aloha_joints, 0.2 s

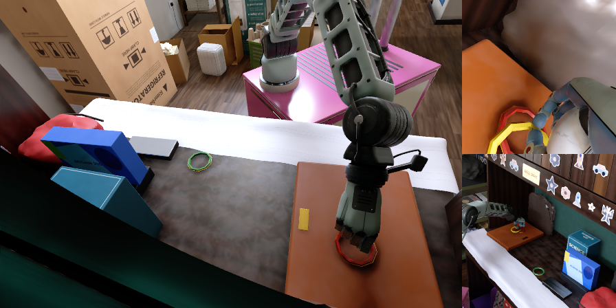R joints -72 43 -3 73 -35 28 51, 591 725 54, 9 8 -99, 70 71 12, 0, tips 15 29 90, 17 45 92, 5 38 54, -8 36 48, -18 35 44. Camera 818 821 526, -18 -65 -74, -90 41 -15
[-1.255, 0.750, -0.049, 1.276, -0.614, 0.483, 0.896, 0.00, 0.015, 0.029, 0.090, 0.017, 0.045, 0.092, 0.005, 0.038, 0.054, -0.008, 0.036, 0.048, -0.018, 0.035, 0.044]

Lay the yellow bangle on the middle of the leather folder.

[-1.256, 0.752, -0.051, 1.277, -0.614, 0.480, 0.898, 0.00, 0.015, 0.033, 0.088, 0.017, 0.040, 0.090, 0.005, 0.038, 0.054, -0.008, 0.036, 0.048, -0.018, 0.034, 0.044]
